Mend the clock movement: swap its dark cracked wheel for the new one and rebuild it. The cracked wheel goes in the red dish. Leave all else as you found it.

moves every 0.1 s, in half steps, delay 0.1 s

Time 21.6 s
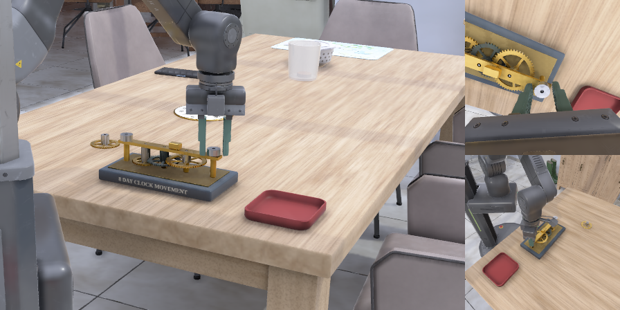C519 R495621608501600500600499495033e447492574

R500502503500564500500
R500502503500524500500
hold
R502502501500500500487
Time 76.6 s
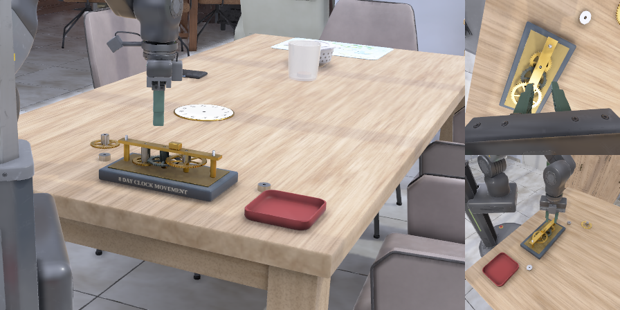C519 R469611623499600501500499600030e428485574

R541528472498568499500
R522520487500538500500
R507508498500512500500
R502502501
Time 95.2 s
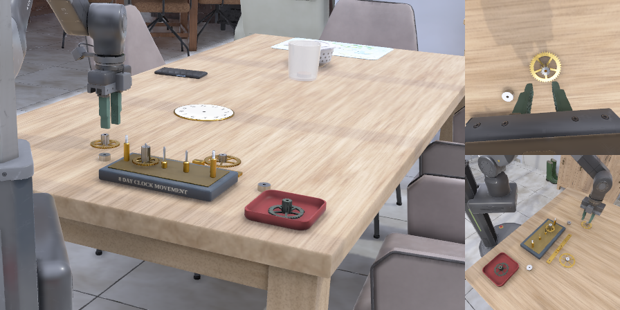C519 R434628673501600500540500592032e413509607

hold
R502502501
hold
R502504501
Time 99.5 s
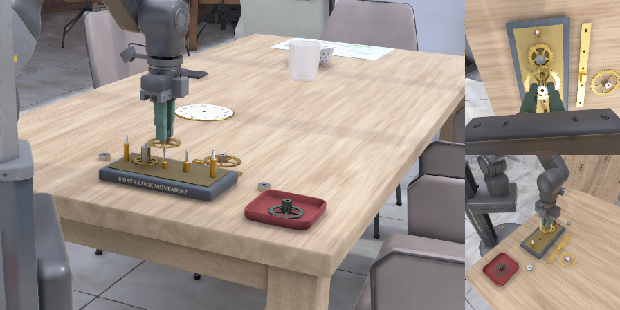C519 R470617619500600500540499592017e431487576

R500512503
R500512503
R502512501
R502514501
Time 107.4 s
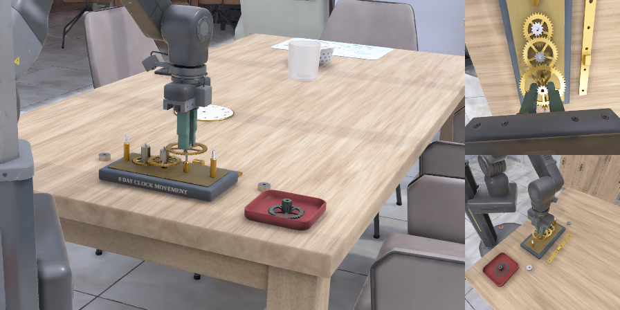C519 R482620614500600500540499592017e439489576

R500514503
R502514501
R502512501
R502512501
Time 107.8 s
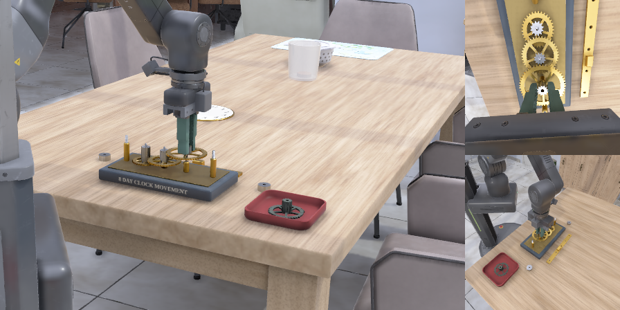C519 R482622614500600500540500592017e440490577

R500514503
R500514503
R502512501
R502512501500500500514
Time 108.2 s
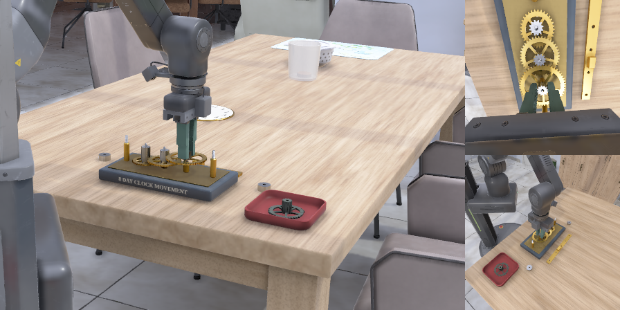C519 R482625614500600500540499592017e441491579

hold
hold
hold
hold
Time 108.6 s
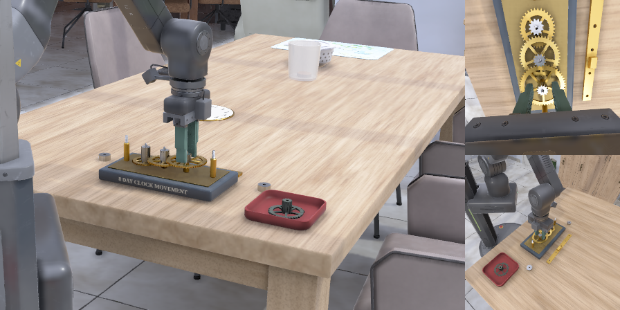C519 R482626614500600501540499592031e441492579

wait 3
R502484501
R502466507
R507462535
R511474566
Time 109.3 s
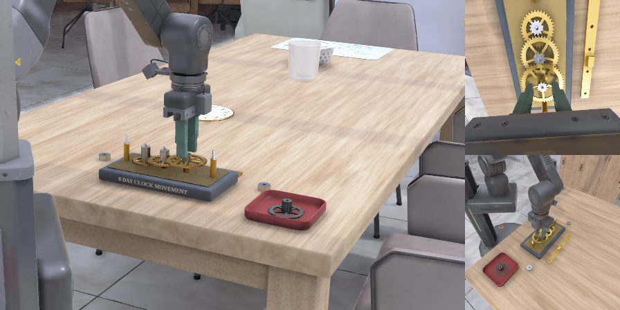C519 R482622614500600501540499592031e440490577

R514498581
R514518584
R514538581
R512552572
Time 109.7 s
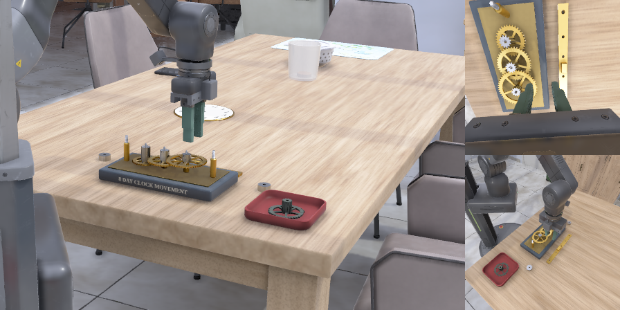C519 R485620630500600500540500592031e440495584

R509554548
R504546525
R502528510
hold
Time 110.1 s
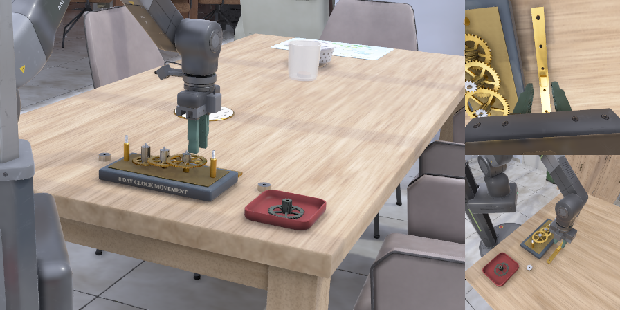C519 R486630640500600500540500592031e443505594

hold
hold
R502518504
R502532504
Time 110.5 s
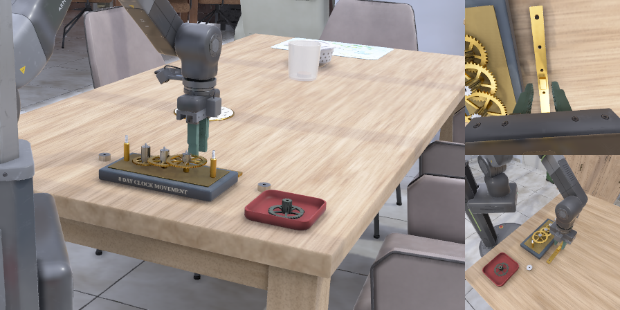C519 R486631640500600501540499592031e444505594

R503534503
R502524501
hold
hold
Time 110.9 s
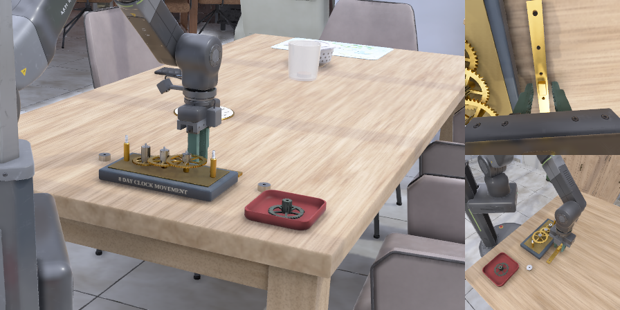C519 R487637641500600501540499592031e445509597

hold
R502502501500500500469
hold
hold
hold
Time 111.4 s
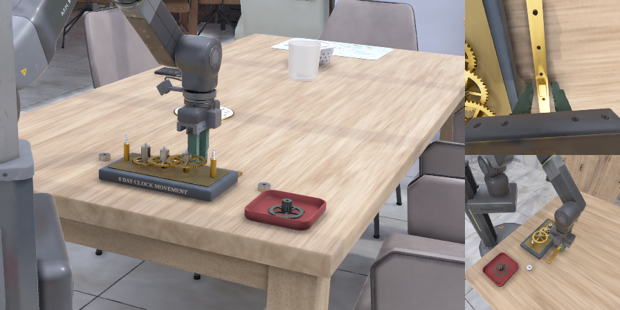C519 R487637640500600501540499592028e445509597

hold
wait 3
R500500503
R500490503
R500460500
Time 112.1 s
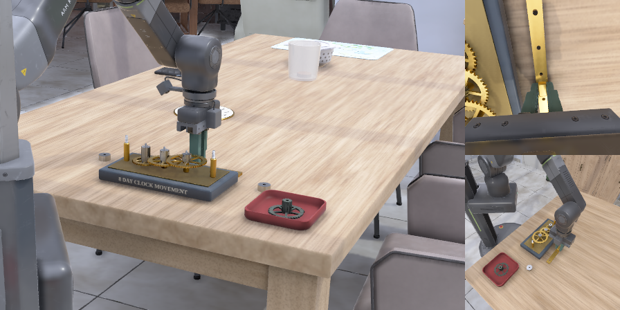C519 R486637640500600501540499592014e445509597

R498428496
R495406485
R487404473
R480416453
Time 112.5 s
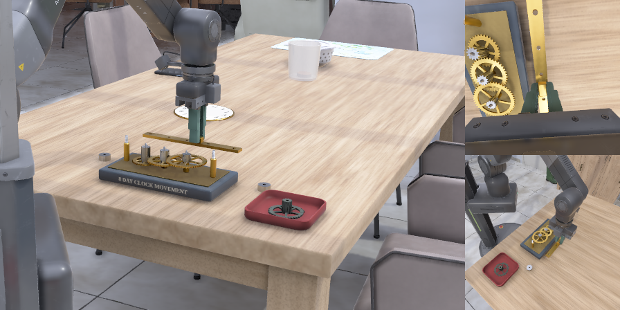C519 R485621638500600501540499592014e442500590

R472438435
R466472420
R466504420
R475526444
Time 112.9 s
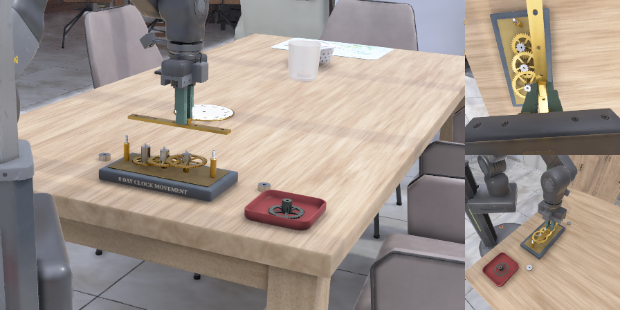C519 R479611623501600501540499592014e435488576

R488530471
R495520490
hold
hold
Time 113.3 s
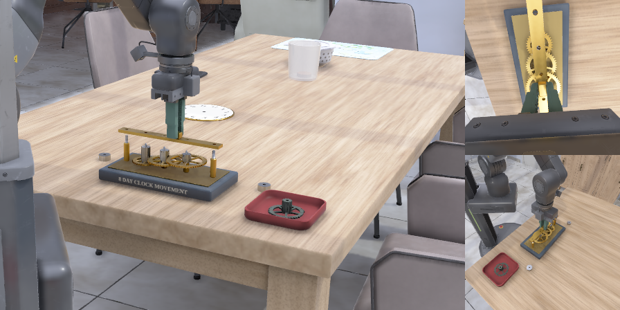C519 R476615616500600501540499592014e434486574

hold
R503502503
R503506503
R503508503
R502510501
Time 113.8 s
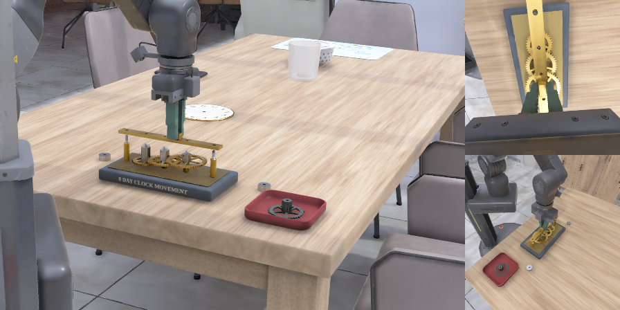C519 R476616617500600501540499592014e434487574

R500512503
R500512503
R500512503
R502512501
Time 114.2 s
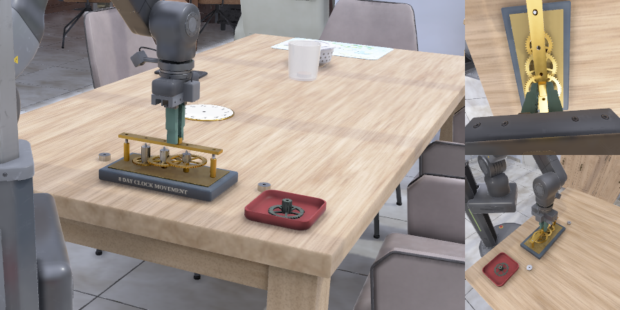C519 R476618617500600501540499592014e435488576

R502512501
R502512501499500502516
R500508503
hold
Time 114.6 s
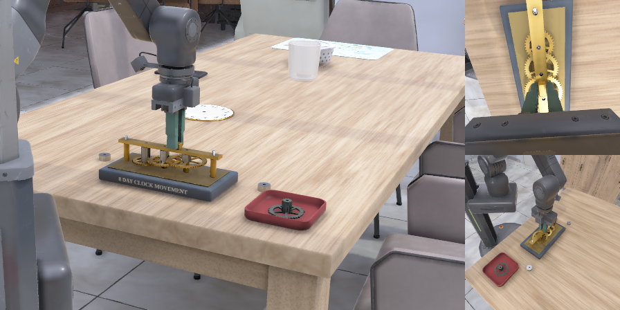C519 R476621616500600500540500592014e436489577

hold
R502502501
hold
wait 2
R500490503
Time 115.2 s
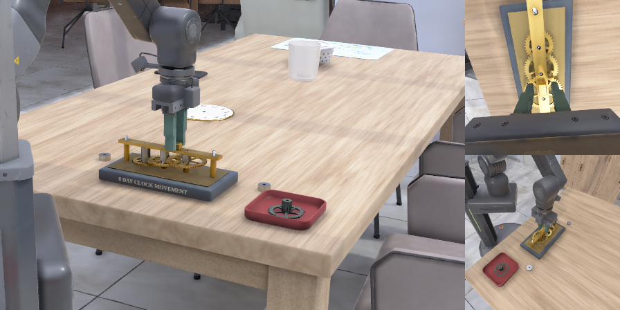C519 R476621616500600500540500592030e436489577

R498476506500492500505
R473464524500456500500
R446462546500416500500
R426472560500396500500
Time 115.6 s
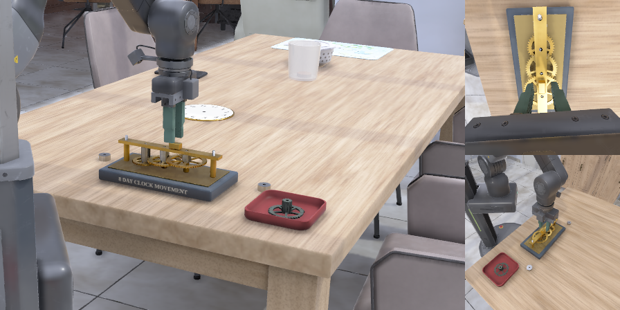C519 R474616618500600500527500596030e433487575

R421486566500392500500
R419500568500390500500
R418512566499390502500
R421528566499390502500
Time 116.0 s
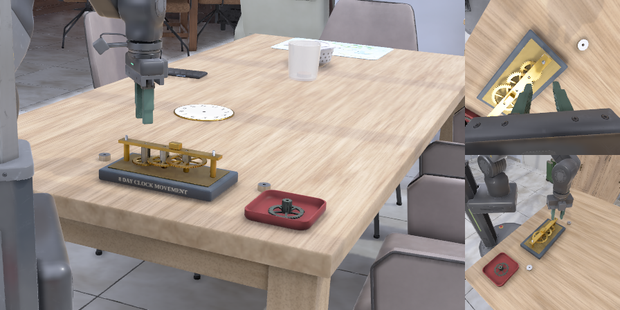C519 R457612632500600500450500587035e423486578

R426540563500390500500
R434560554502390501500
R446574543502392501500
R469576529500406500500
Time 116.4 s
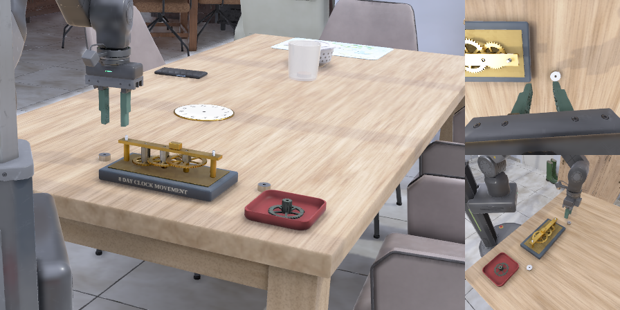C519 R440620645500600500402500522035e416493589

R487564515500426500500
R495538506502458501500
hold
hold
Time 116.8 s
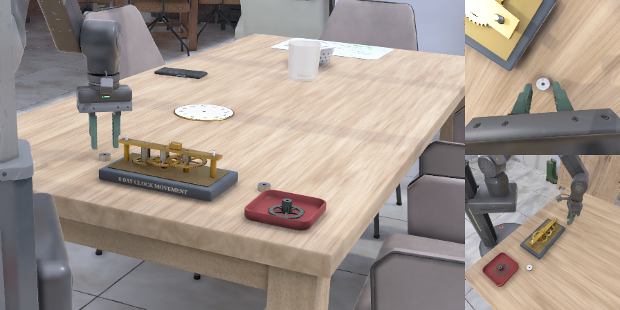C519 R436633649500600500405500468035e414500598

hold
R502518504
R502534504
R502534504
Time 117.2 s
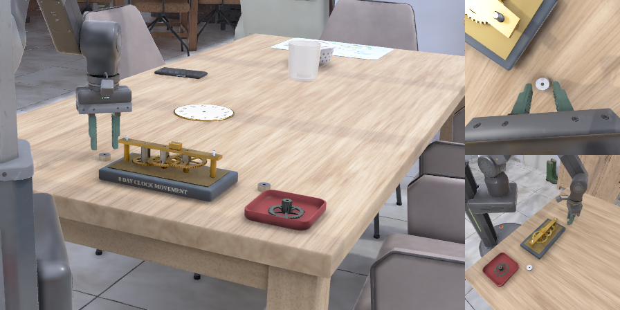C519 R436634649500600501405500467035e414501599

R500524503
hold
R502506501
hold
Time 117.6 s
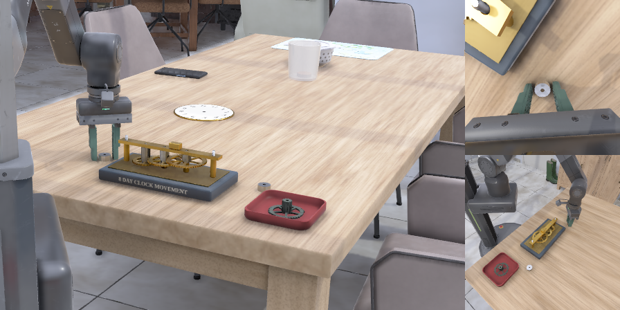C519 R436639649500600500405500467035e415504602

R502502501500500500485
R500502503
hold
hold
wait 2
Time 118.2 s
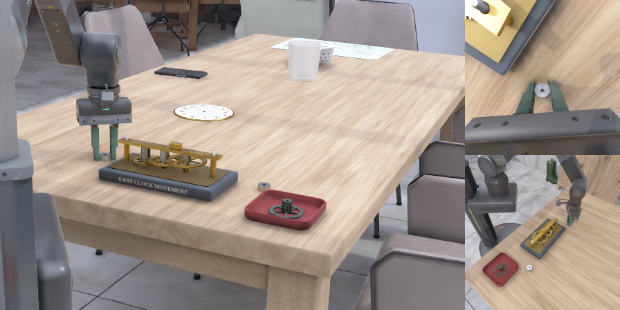C519 R436639649500600501405500467025e415504602

hold
R502502501499500502494
hold
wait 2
R502498501
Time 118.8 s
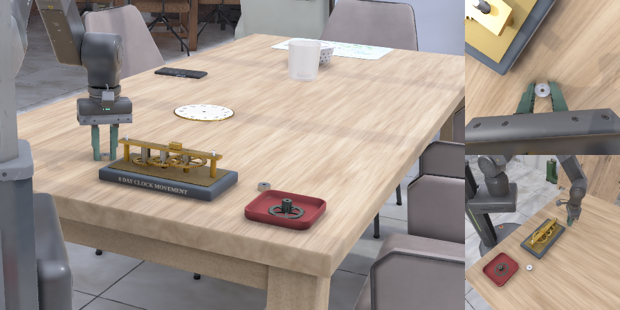C519 R436639649499600500405499467025e415504602

R502490501498492499500
R503466500498454499500
R504444498500414500500
R509434489500396500500
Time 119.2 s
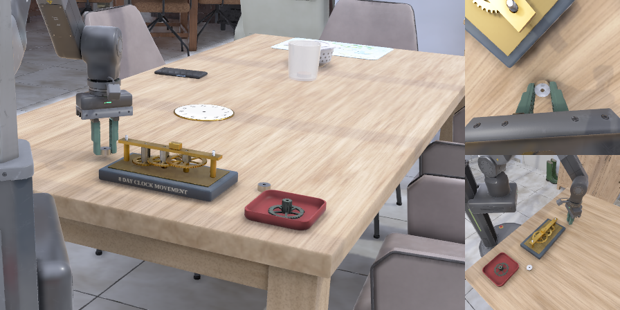C519 R436634649500600500416500446025e415502600

R515436483500390500500
R520440475500388500500
R528448466499388502500
R534458458500388500500
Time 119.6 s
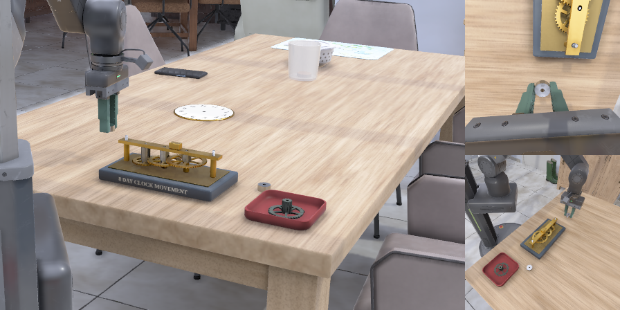C519 R439620644500600500482500402025e415493590

R537470452498388499500
R539484449498388499500
R539498449500392500500
R530514460500408500500
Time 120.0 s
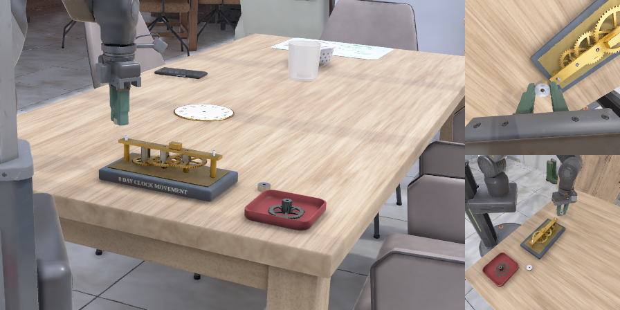C519 R447614633500600500561500421025e418487580

R520524475500432500500
R509518489498462499500
hold
hold
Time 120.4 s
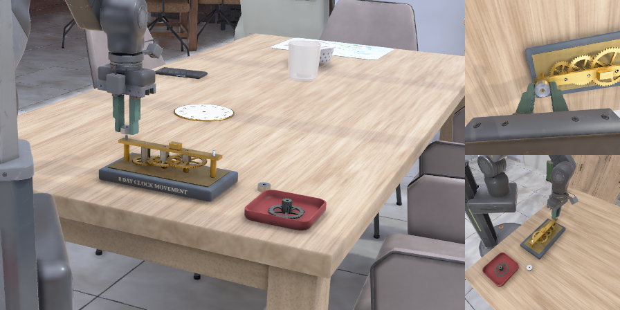C519 R451617628501600500588500452025e421486579

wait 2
R502504504
R502508504
R500512503
R502512501
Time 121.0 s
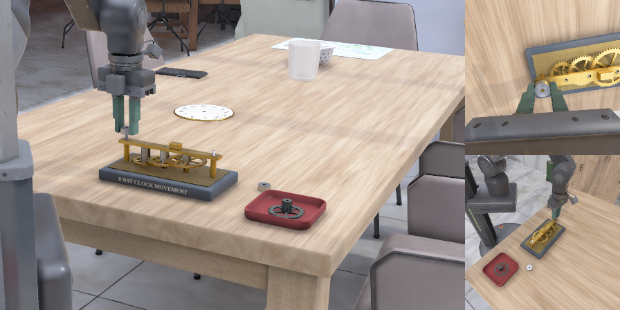C519 R451618628501600500588499452025e421487580

R502512501
R500510503
hold
hold
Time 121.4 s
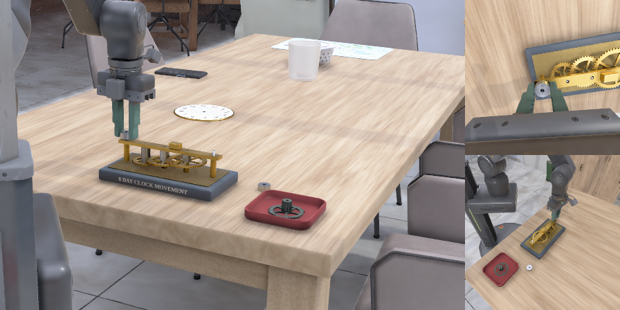C519 R450620628501600500588500452025e421488581

R503502503500546500500
R503502503500592500500
R503502503500608500500
R503502503500610500500
